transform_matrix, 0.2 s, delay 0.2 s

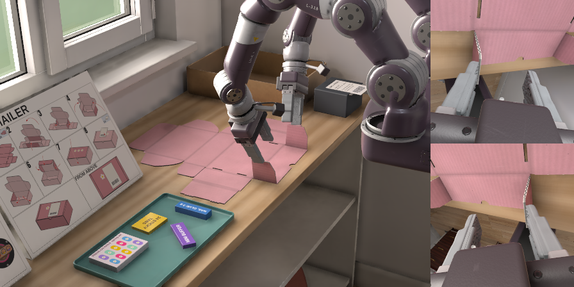R 397 -112 89, -14 47 -87, -4 -88 -47, 59. L 399 80 89, -16 -47 -87, 2 -88 47, 59. Base. Camera -238 1553 877, 42 -80 -44, -89 -45 -2
right matrix: 0.989 -0.041 -0.139 0.397 0.030 -0.881 0.472 -0.112 -0.142 -0.472 -0.870 0.089; gripper: 0.059
left matrix: 0.987 0.023 -0.160 0.399 -0.055 -0.883 -0.467 0.080 -0.151 0.470 -0.870 0.089; gripper: 0.059
base: 0.000 0.000 0.000

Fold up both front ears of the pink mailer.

right matrix: 0.988 -0.086 -0.125 0.398 -0.012 -0.866 0.500 -0.078 -0.151 -0.493 -0.857 0.067; gripper: 0.060
left matrix: 0.987 0.068 -0.144 0.399 -0.013 -0.867 -0.498 0.046 -0.159 0.493 -0.855 0.066
